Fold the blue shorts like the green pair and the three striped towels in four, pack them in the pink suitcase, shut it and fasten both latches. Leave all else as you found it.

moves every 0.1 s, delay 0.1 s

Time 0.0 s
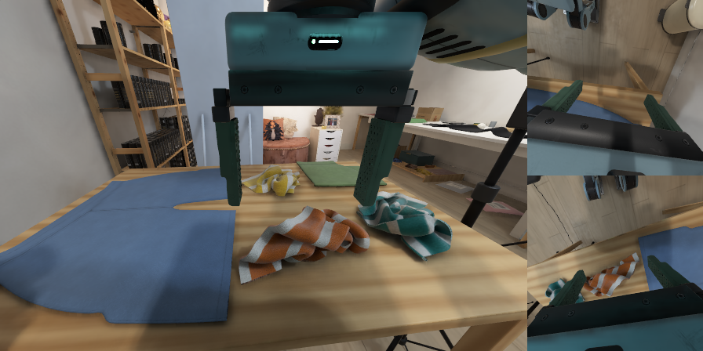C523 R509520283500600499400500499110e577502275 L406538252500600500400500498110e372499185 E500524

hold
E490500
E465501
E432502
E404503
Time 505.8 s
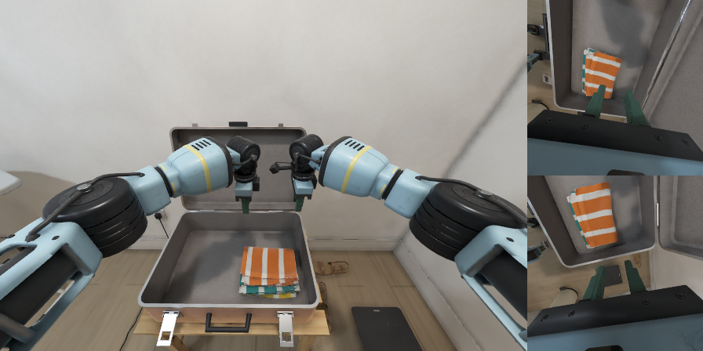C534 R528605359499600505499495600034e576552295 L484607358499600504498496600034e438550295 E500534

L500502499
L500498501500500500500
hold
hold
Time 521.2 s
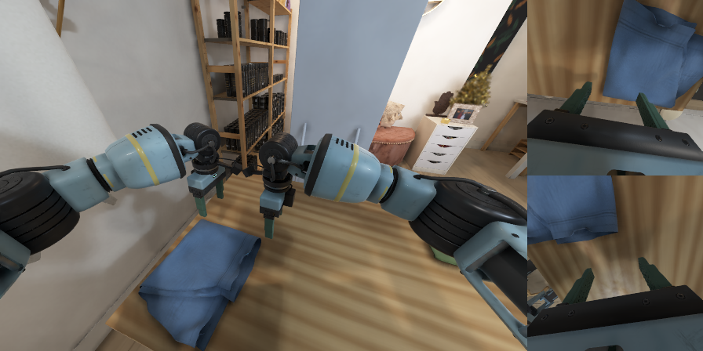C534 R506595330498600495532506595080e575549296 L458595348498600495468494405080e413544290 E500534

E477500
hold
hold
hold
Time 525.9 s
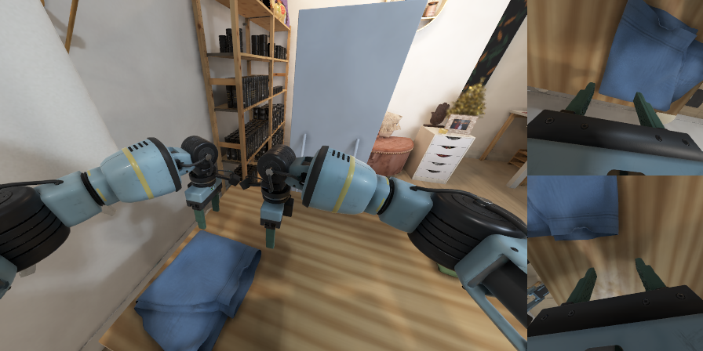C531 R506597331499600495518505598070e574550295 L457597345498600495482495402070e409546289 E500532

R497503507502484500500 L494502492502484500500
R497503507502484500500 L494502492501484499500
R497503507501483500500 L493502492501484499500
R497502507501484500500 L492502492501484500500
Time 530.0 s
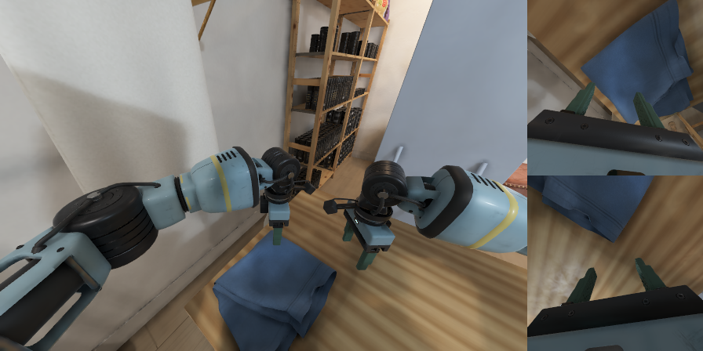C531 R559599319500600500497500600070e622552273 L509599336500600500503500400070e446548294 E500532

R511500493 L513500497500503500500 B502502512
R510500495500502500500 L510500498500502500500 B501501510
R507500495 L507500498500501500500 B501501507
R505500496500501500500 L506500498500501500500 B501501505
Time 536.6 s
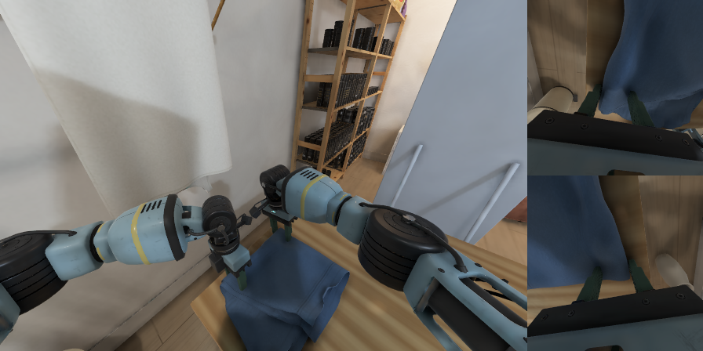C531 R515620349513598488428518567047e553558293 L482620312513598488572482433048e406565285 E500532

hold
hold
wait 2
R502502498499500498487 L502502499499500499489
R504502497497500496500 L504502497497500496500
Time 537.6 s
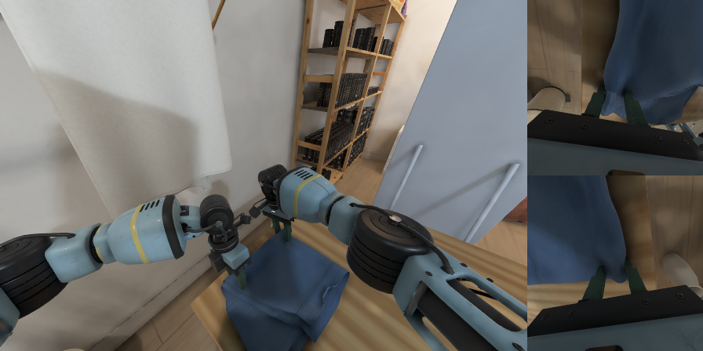C531 R517620348518597482429525566035e548558292 L483620311519597483572475435035e406566284 E500532

hold
hold
hold
R505503496498499498490 L505502495498500499490
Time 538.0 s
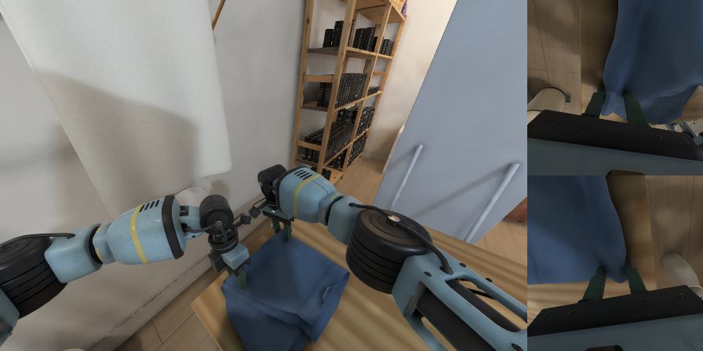C531 R517620348518597483429525566035e548558292 L483620311519597483571475434035e406566284 E500532

R507502493498499498490 L507502493498500498490
R506502494499500499490 L505501495498500499490
R503501497499500499490 L503501498499500499490
R501502499499500499490 L501501499500500500490
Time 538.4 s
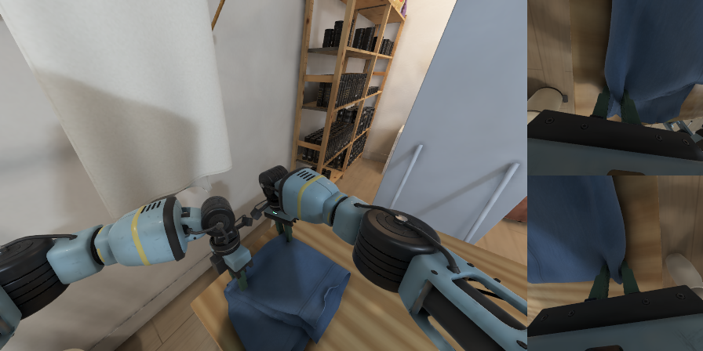C531 R518620346520596481429527565018e551558293 L484620310520596481571473435018e406567284 E500532

R500503500500500500491 L500502499499500500491
R500503500500500500493 L500503499499500500493
R500504501500500501494 L500504500499500500494
R499504501501500500494 L499504500500500501494
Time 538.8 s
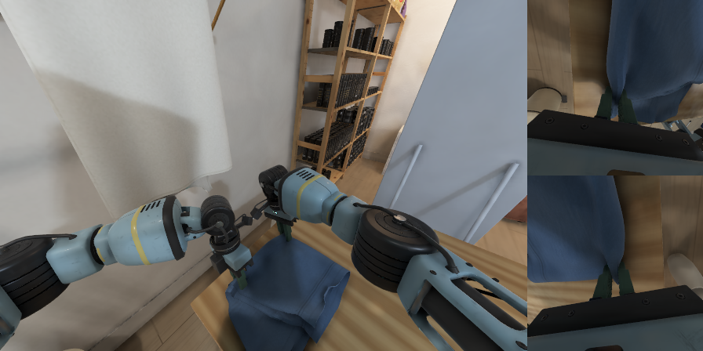C531 R519619346521596481429528565011e550558293 L485619310521596481571472435012e406567284 E500532

R499505501501500500494
hold
hold
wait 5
R500503501 L500503499
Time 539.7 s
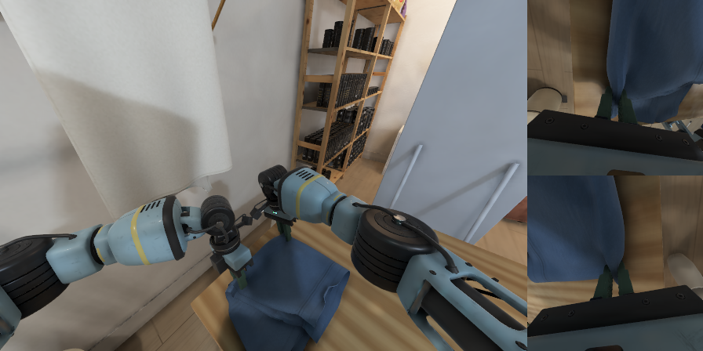C531 R519619346521596481429529565011e550558293 L485619310521596482571472435012e406567284 E500532

R501497500501500502500 L501497498500500501500
R503489498502500503500 L503489496501500502500
R505483497503500503500 L504483496502500503500
R505480496503500503500 L504480496502500503500
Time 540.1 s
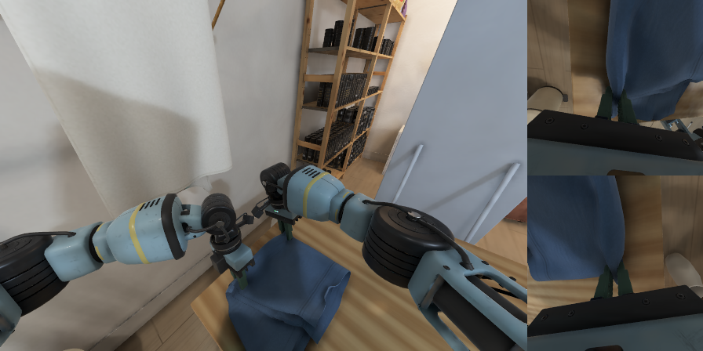C531 R520615345518597483429525565010e558556294 L486615308518597483571475435011e407564285 E500532

R504480495502500503500 L504480496502500502500
R504480495502501502500 L504480496502500502500
R508477494502501502500 L507477496502501503500
R512475492502502503500 L510475495502502503500
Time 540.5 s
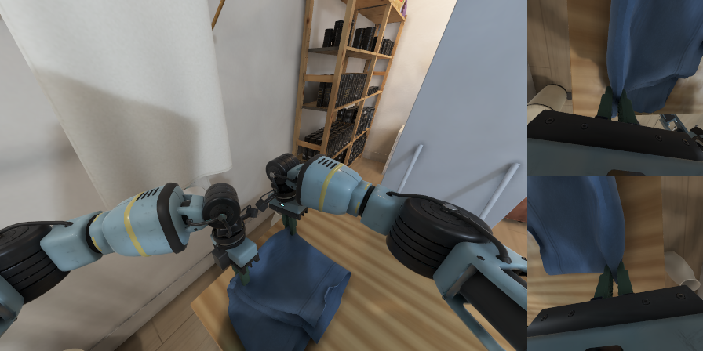C531 R522606343515598487428520567010e568552294 L488606306515598486572480433011e409559287 E500532

R514473491502502503500 L511474494502503503500
R514473491502502502500 L511474493502503503500
R514473491502502502500e527481495 L510474493502502502500
R514473491502503503500e527478494 L511474494502502502500
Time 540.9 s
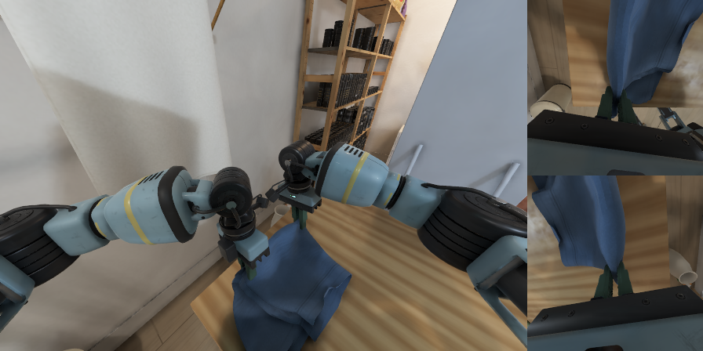C531 R527596339511599489429516569010e577549294 L492596304511599489570484430011e413554289 E500532

R514474491502503503500 L511474494502502503500
R514475490502502502500 L511475494502503503500
R515476489502502502500e524481491 L512476493502503502500
R516477488502502502500e524479490 L513477491502502502500
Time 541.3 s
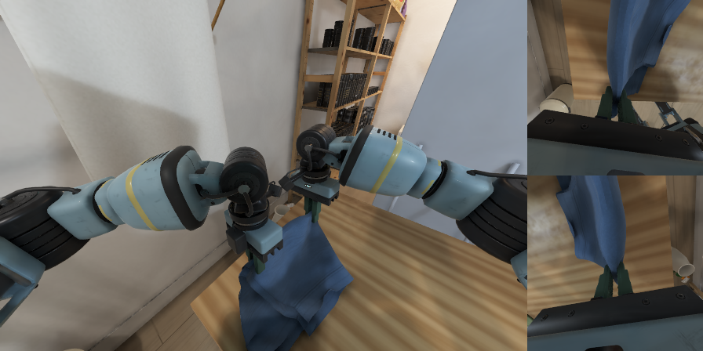C531 R534584335507600492432510572010e591539290 L498584301507599493568490427011e421545291 E500532

R517478488502503501500 L514478490501502502500
R517478488502503501500 L514479491501502502500e517482502
R516479488501502501500 L515479491501503501500e515474500
R516478488501502502500e519485488 L514478491501502502500e514470499
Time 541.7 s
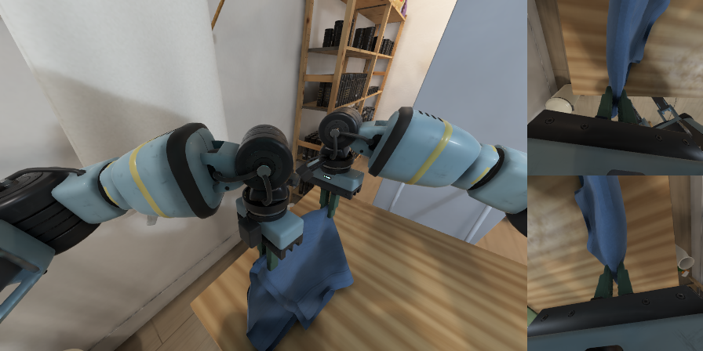C531 R541575330505600495434507575010e598534287 L503575297504600495566493425011e426539292 E500532

R516477488502502502500e520479485 L514478491502502502500e516474498
R517478487502502501500e519483485 L514479491502502502500e516480498
R514476488501502501500 L511477492501502501500e513478496
R511475490501502501500 L509475493500502501500e510471493
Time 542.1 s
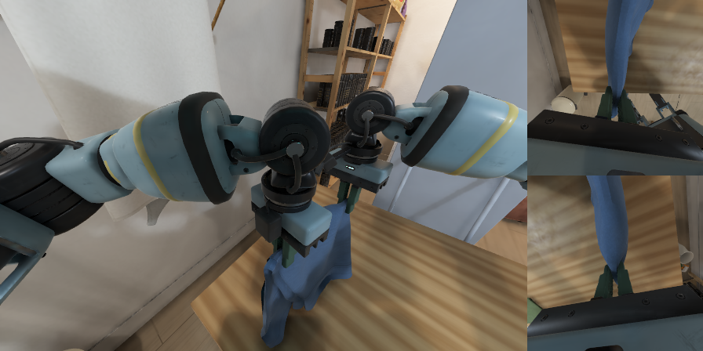C531 R548565325502600497437504577010e608527280 L510565293502600498563497423011e434526291 E500532

R509475492502502501500e509484489 L507475493500502501500
R509474491e509480487 L507475493501501501500
R509474491502501501500e508483488 L507475493501501501500e510478492
R508477492501502501500 L505477495501502501500e507475490
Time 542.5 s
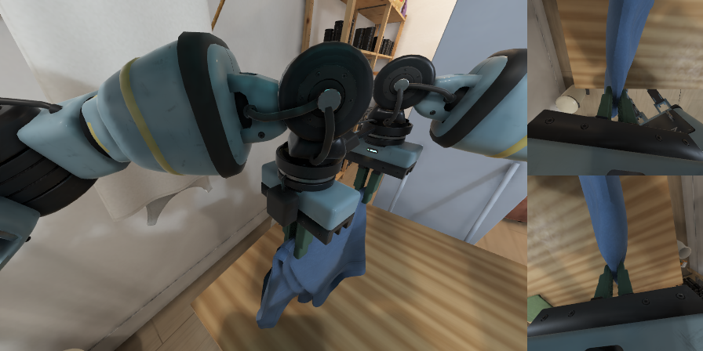C531 R552555321501600499438501579009e611522277 L513555291501600499562499421011e437519289 E500532

R501485494501507501500 L494485504500506501500e497485494
R492493497501511500500 L482494514499511501500e485500500
R486498499500513500500 L475499519499513500500e479504501
R486498499501513500500 L474499519499513500500e478498498
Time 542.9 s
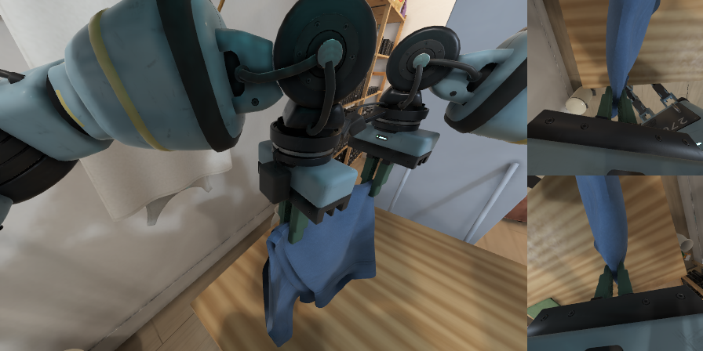C531 R551550319500600499448501586009e611518275 L509550293500600500551500414011e436512286 E500531

R487498498501513500500 L476498519499513501500e479498497
R487498497501513500500 L478498518499513501500
R485499497501513500500 L478500519499513501500
R484497497501513501500 L478499520499513501500e485501498
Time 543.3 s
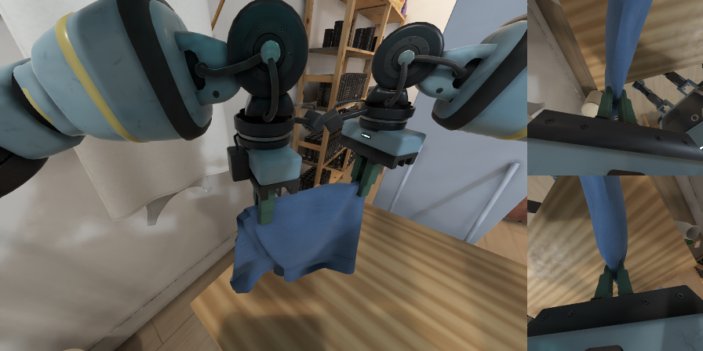C531 R546549318501600499467501594009e608516276 L499549301500600500533500406011e427512286 E500532

R484498497501513501500 L478499520499513501500e485495495
R484497497501512500500 L479498519499512501500e486498496
R484498496501512500500 L480498520499512501500
R484498497501512500500 L482499519499512501500
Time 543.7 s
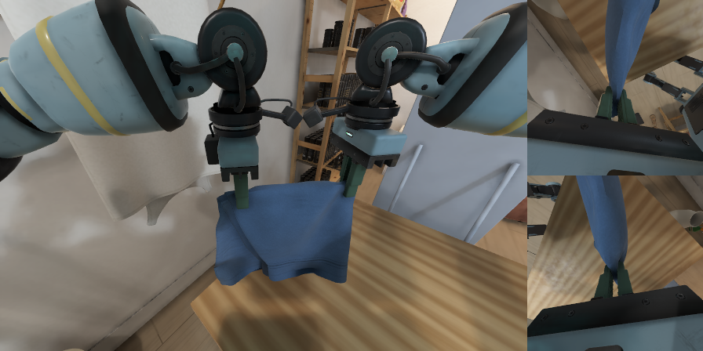C531 R539549317500600499486501599009e604514278 L489549310501600501514501401011e420513284 E500532

R490499498501507500500 L489500512498507501500
L496500504499502501500
R500499499
hold
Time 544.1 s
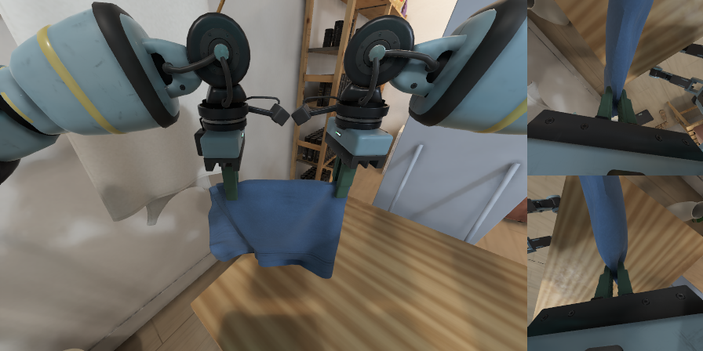C531 R535549316500600499496501600009e601512279 L485548314501600500504500400011e418514284 E500532

hold
L500500500
hold
hold
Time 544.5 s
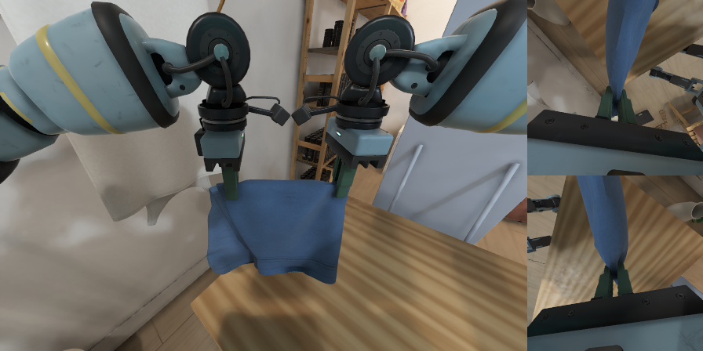C531 R535548316500600499495501600009e601512279 L485548314501600500504500400011e418514284 E500532

hold
hold
hold
hold
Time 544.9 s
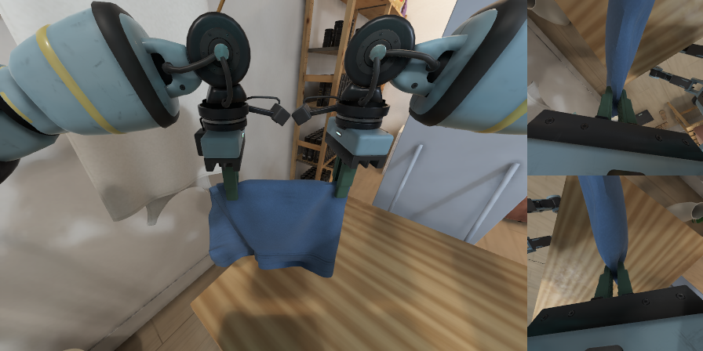C531 R535548316500600499495501600009e601512279 L485548314501600500504500400011e418514284 E500532

hold
hold
hold
hold
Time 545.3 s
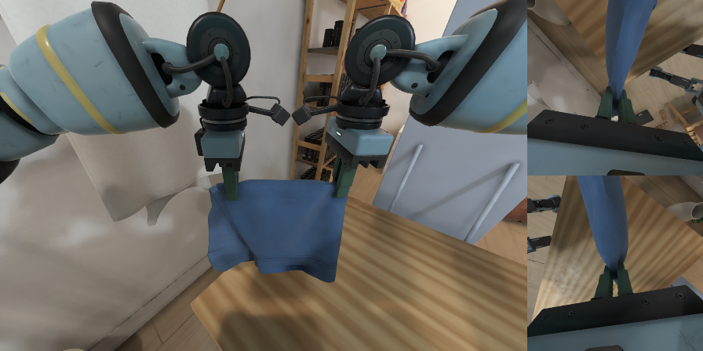C531 R535548316500600499495501600009e601512279 L486548314501600500504500400011e418514284 E500532

hold
hold
hold
hold
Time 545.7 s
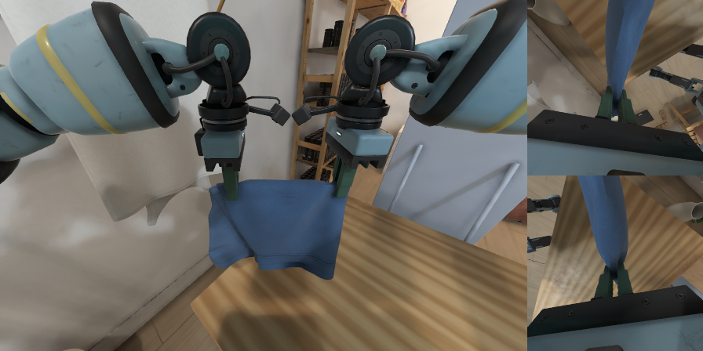C531 R535548316500600499495501600009e601512279 L486548314501600500504500400011e418514284 E500532

hold
hold
hold
hold
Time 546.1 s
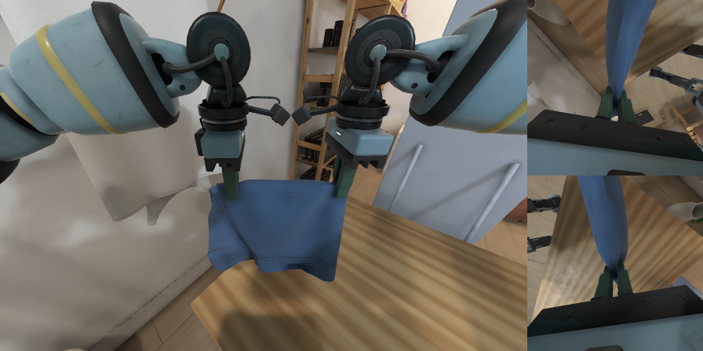C531 R535548316500600499495501600009e601512279 L486548314501600500504500400011e418514284 E500532

hold
hold
hold
hold
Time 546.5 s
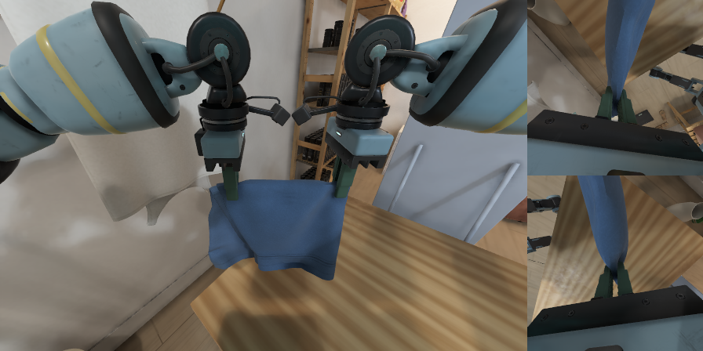C531 R535548316500600499495501600009e601512279 L486548314501600500504500400011e418514284 E500532

hold
hold
hold
hold
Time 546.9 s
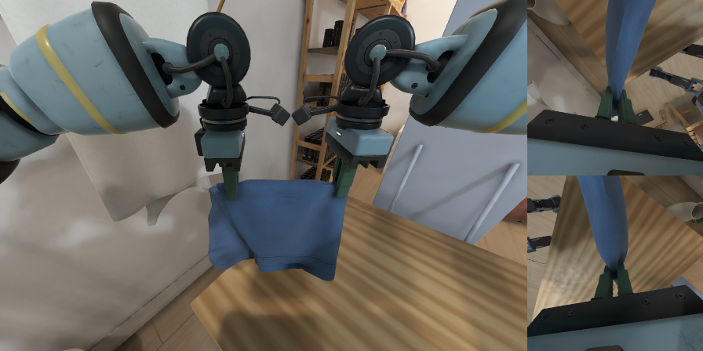C531 R535548316500600499495501600009e601512279 L486548314501600500504500400011e418514284 E500532

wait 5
B500500499
B499499495
B498498488
B496497481
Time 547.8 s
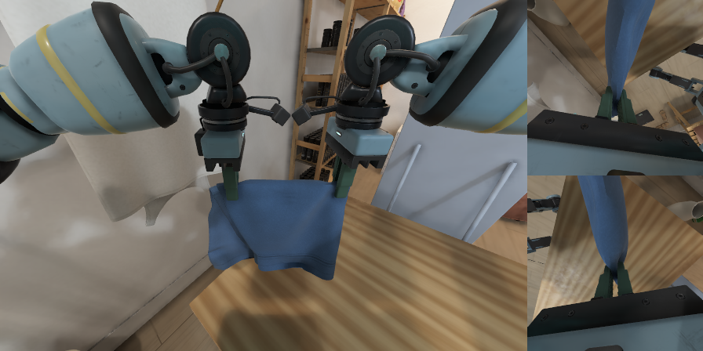C531 R536548316500600499495501600009e601512279 L486548314501600500504500400011e417514284 E500532

B495496475
B494495469
B493494462
B492493456
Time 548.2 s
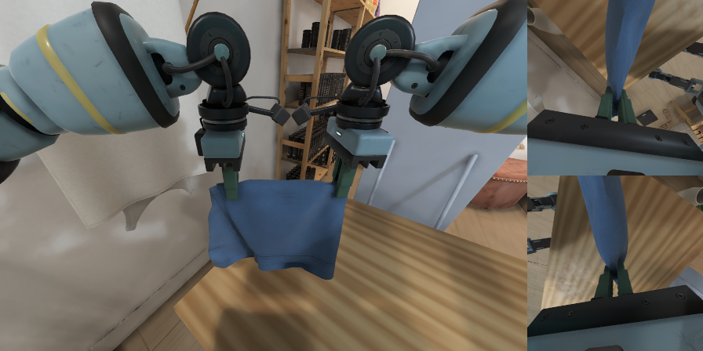C531 R536548316500600499495501600009e601512278 L486548314501600500504500400011e418514284 E500532

B491492451
B489491445
B488491440
B487490436
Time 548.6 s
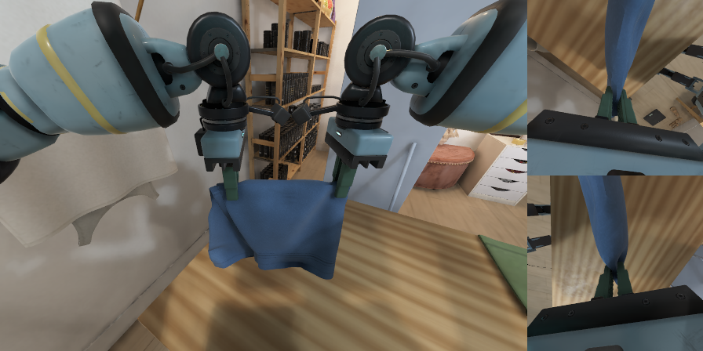C531 R536549316500600499495501600009e599512281 L486548314501600500504500400011e415514283 E500532

B487490432
B486489427
B485488424
B485488422
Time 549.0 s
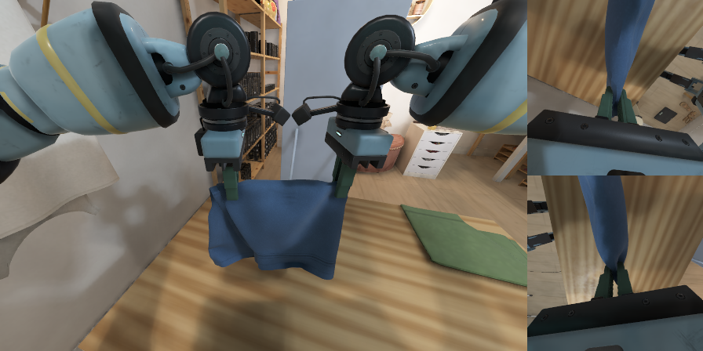C531 R536549316500600499495501600009e598512282 L486548314501600500504500400011e415514282 E500532

B484488419
B484488417
B483487416
B483487414
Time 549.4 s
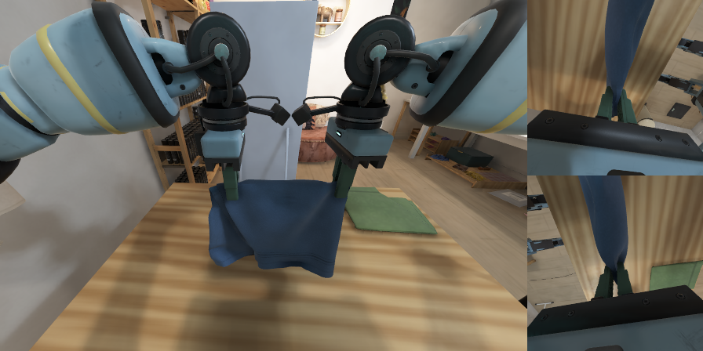C531 R536549316500600499495501600009e601512278 L486548314501600500504500400010e418514284 E500532

B483487414
B483487415
B483487416
B484487415
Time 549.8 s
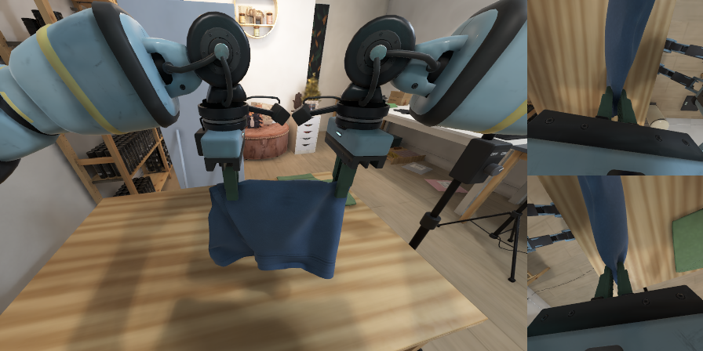C531 R535549316500600499495501600009e598512282 L486548314501600500504500400010e414514282 E500532

B484488417
B484488419
B485488422
B485489425
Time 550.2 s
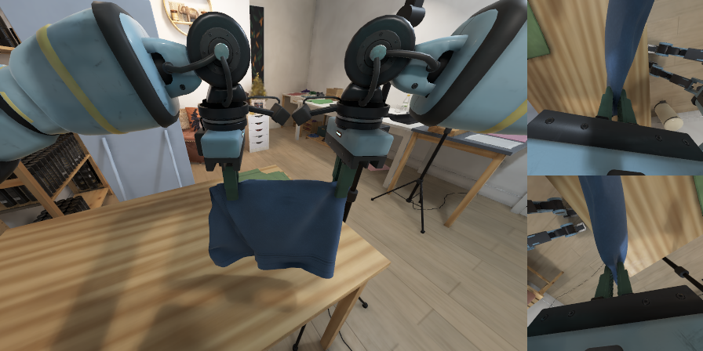C531 R536549316500600500495500600009e601512279 L486548314501600500504500400010e418514284 E500532

B486489429
B487490433
B488490438
B489491443
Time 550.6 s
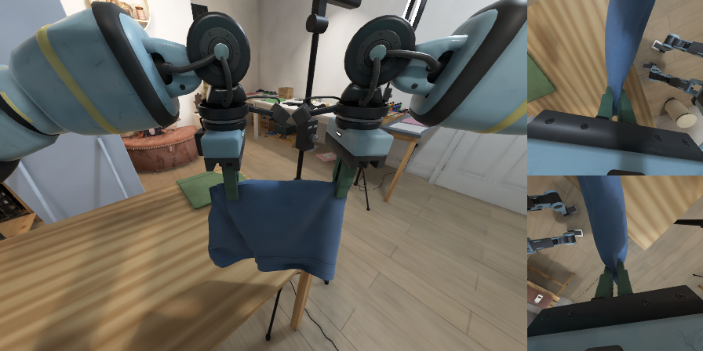C531 R535549316500600500495500600009e601512279 L486548314501600500504500400010e418514284 E500532

B490492447
B491493453
B492493459
B493494465
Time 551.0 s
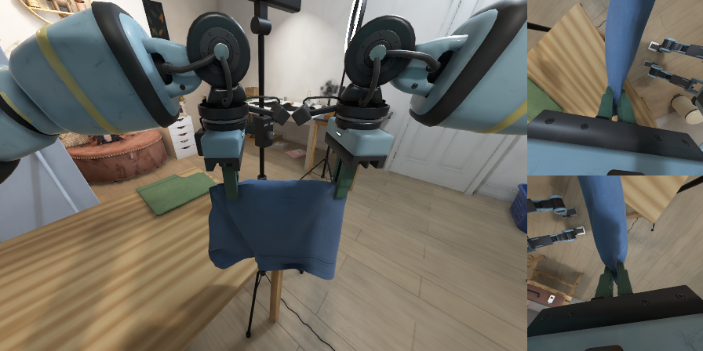C531 R535549316500600500495500600009e599512281 L486548314501600500504500400010e416514284 E500532

B495495471
B496497477
B497498484
B498498490
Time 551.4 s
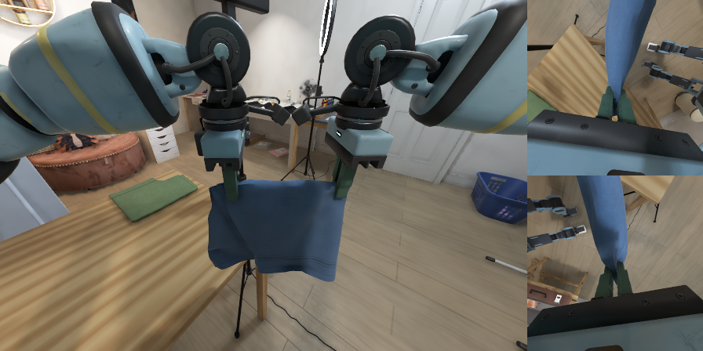C531 R535549316500600500495500600008e601512279 L485548314501600500504500400010e418514284 E500532

hold
B501500496
B503500492
B504499486
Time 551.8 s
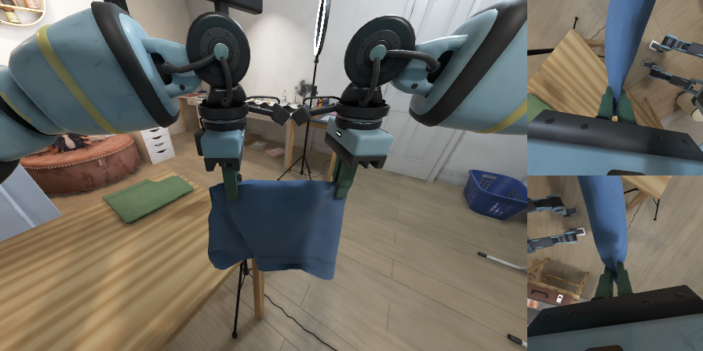C531 R536548316500600500495500600008e601512279 L486548314501600500504500400010e418514285 E500532

B505497481
B507497476
B509496471
B510496466
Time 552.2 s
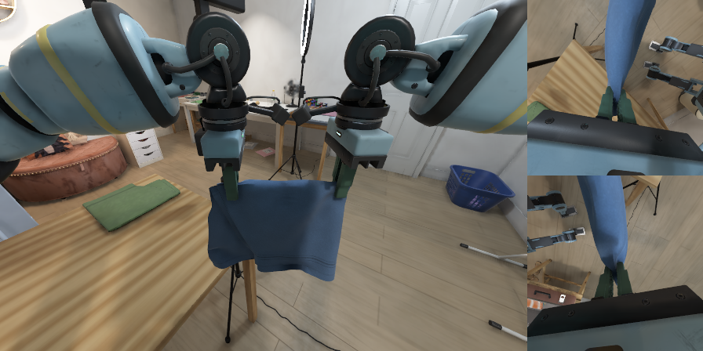C531 R536548316500600500495500600008e601512279 L486548314501600500504500400010e418514285 E500532

B511495461
B512495456
B513494451
B515494447
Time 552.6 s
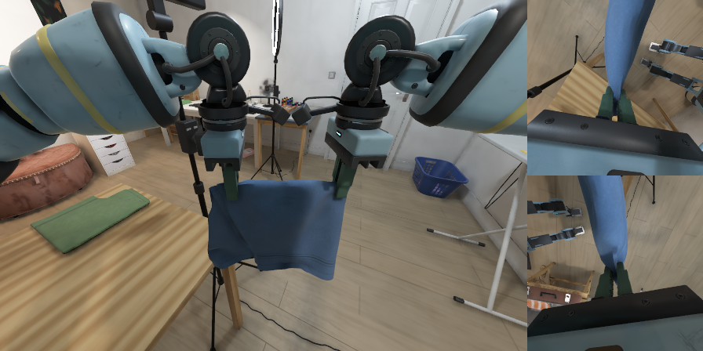C531 R536548316500600500495500600008e599512280 L486548314501600500504500400009e416514282 E500532

B516493443
B517493439
B518492435
B520491432
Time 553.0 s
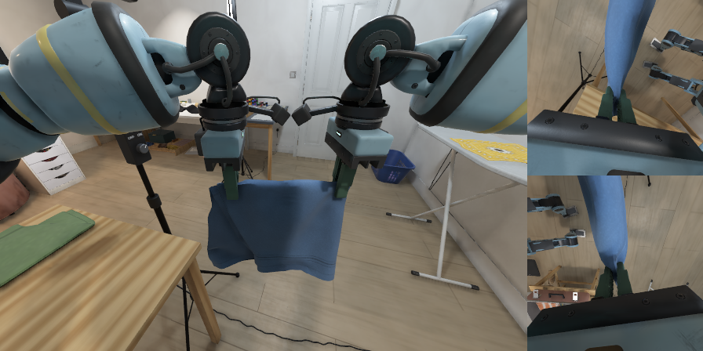C531 R536549316500600500495500600008e601512279 L486548314501600500504500400009e418514284 E500532

B521491429
B521491426
B521490422
L500500499500500501500 B522490421
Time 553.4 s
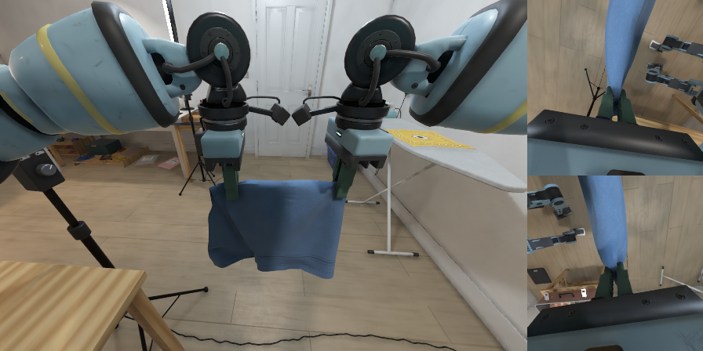C531 R536549316500600499495501600008e598512280 L486548314501600500504500400009e415514281 E500532

B523489418
B523489417
B524489415
B524489415
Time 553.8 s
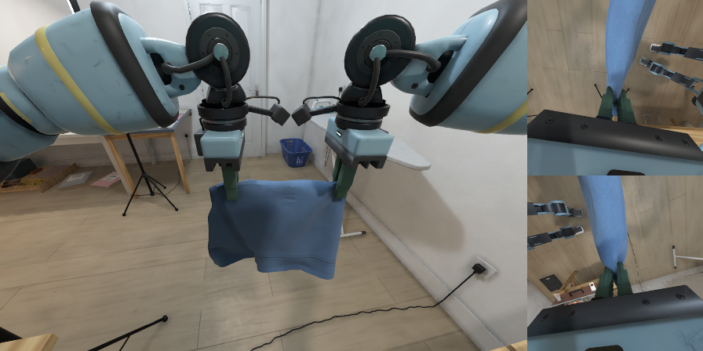C531 R535549316500600500495500600008e601512278 L485548314501600500504500400009e418514284 E500532

B524489413
B524489412
B524488412
B524488413
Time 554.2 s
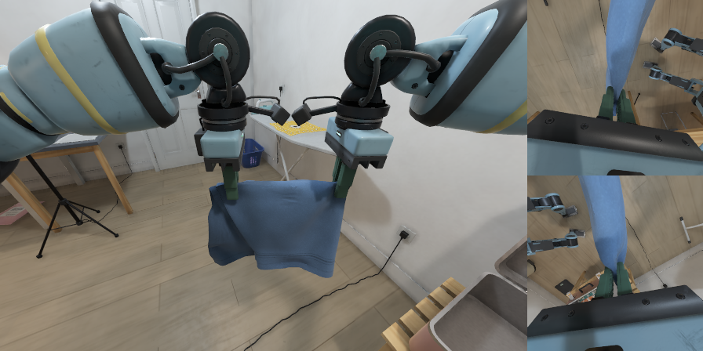C531 R536549316500600500495500600008e601512278 L486548314501600500504500400008e418514284 E500532

B525489413
B525489413
B524489414
B523489416
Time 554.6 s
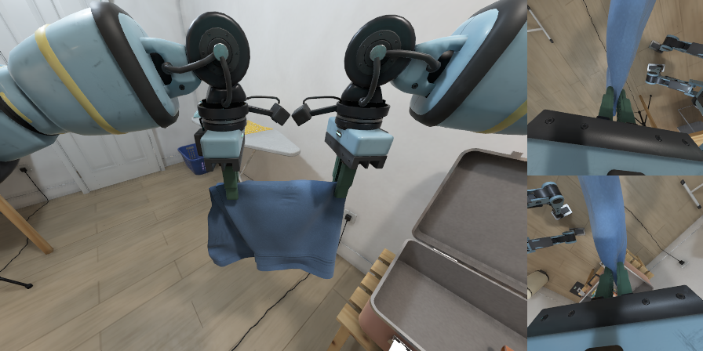C531 R536549316500600500495500600008e601512278 L486548314501600500504500400008e418514284 E500532

B523489418
B522490420
B522490422
B521491425
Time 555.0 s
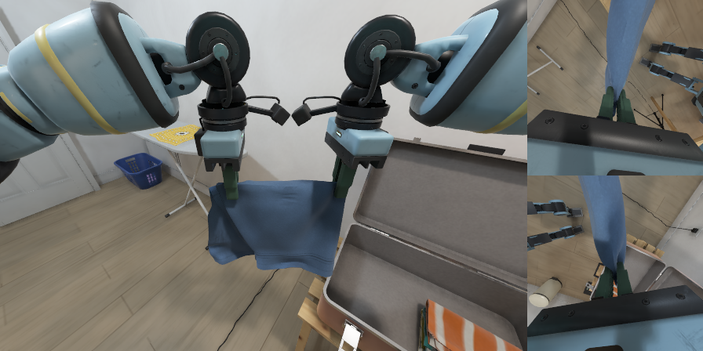C531 R536549316500600500495500600008e601512278 L486548314501600500504500400008e418514284 E500532

B520491428
B519491431
B519491434
B518492438
